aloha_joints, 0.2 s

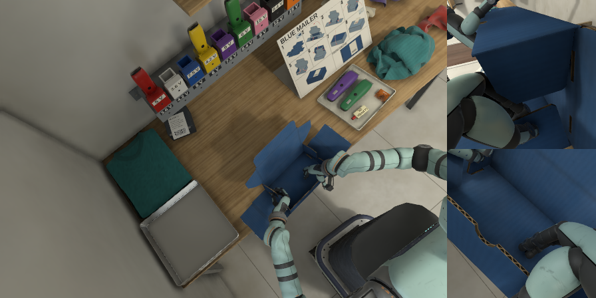R joints 42 13 -47 98 59 -101 83, 417 51 26, -30 17 -94, 92 29 -25, 74, tips 12 -6 104, 18 83 106, 5 80 104. L joints 3 33 -10 114 72 -44 -79, 472 207 49, 82 -1 -57, -8 99 -13, 0, tips 14 -33 104, 18 -44 105, 4 -44 105. Torso joints 259. Base. Camera 245 323 1268, 38 -5 -92, -56 -81 -19
[0.046, 0.577, -0.182, 1.988, 1.251, -0.769, -1.387, 0.00, 0.014, -0.033, 0.104, 0.018, -0.044, 0.105, 0.004, -0.044, 0.105, 0.728, 0.231, -0.813, 1.715, 1.037, -1.766, 1.456, 0.92, 0.012, -0.006, 0.104, 0.018, 0.083, 0.106, 0.005, 0.080, 0.104, 0.259, 0.000, 0.000, 0.000]

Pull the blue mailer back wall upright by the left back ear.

[0.020, 0.602, -0.180, 1.983, 1.303, -0.721, -1.474, 0.00, 0.015, -0.048, 0.097, 0.017, -0.034, 0.101, 0.004, -0.040, 0.102, 0.734, 0.223, -0.813, 1.679, 1.055, -1.768, 1.449, 0.73, 0.013, -0.001, 0.106, 0.018, 0.083, 0.107, 0.004, 0.079, 0.106, 0.258, 0.000, 0.000, 0.000]
